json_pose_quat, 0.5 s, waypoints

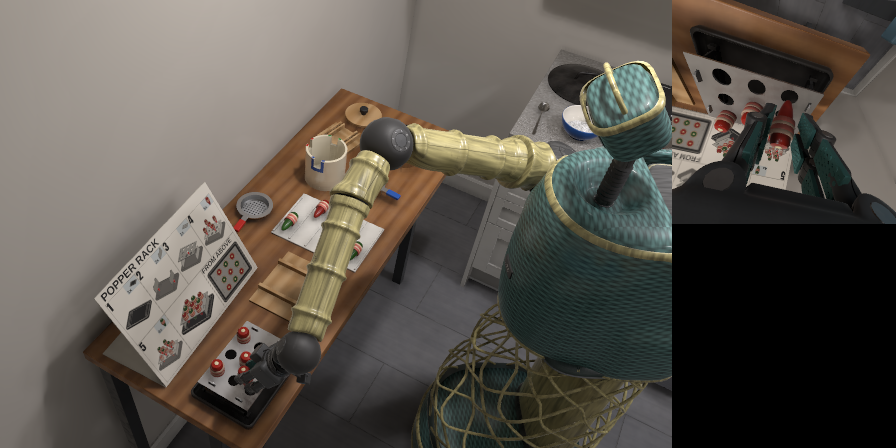R 811 264 132, 44 -25 -86, 50 86 1, 32. Base. Camera 716 1006 1464, -5 -67 -74, -100 1 6
{"arm": {"position": [0.811, 0.264, 0.132], "rotation": [0.255, 0.253, 0.931, -0.064], "gripper": 0.032}, "base": [0.000, 0.000, 0.000]}

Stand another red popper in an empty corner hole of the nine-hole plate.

{"arm": {"position": [0.804, 0.268, 0.103], "rotation": [0.251, 0.255, 0.931, -0.066], "gripper": 0.030}}
